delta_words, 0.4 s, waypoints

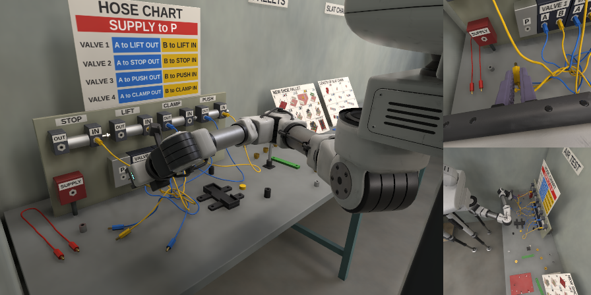R -200 336 627, -57 59 58, 72 0 70, 11. Base. Camera 504, 1 36 93, 100 -2 0

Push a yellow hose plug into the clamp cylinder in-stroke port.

R right 50 up 52 near 7 cw 2 close 11 B500500500
